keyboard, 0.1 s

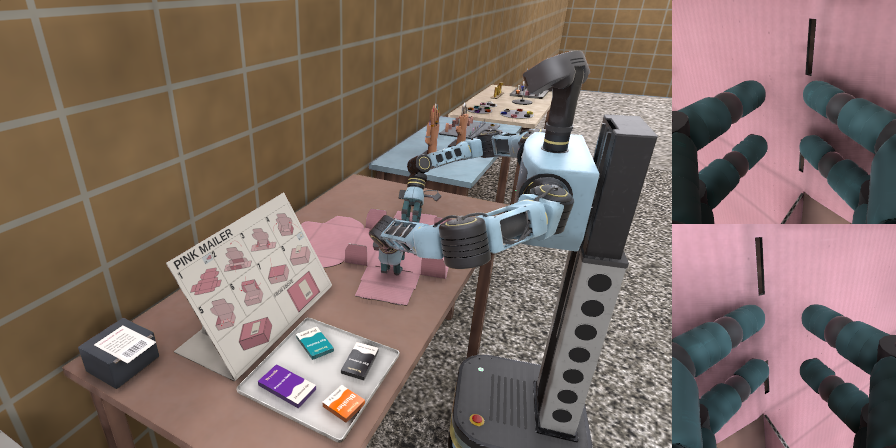R 241 757 1448, -20 78 -60, -24 -63 -74, 20, tips 19 -18 131, 19 18 131, -19 18 131, -19 -18 131. L 165 756 1215, 20 78 59, -24 63 -74, 20, tips 19 18 131, 19 -18 131, -19 -18 131, -19 18 131. Base. Camera 789, -1 46 89, 100 2 0

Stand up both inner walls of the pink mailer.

R> d3 r5 w11 L> a4 r5 s11 i1
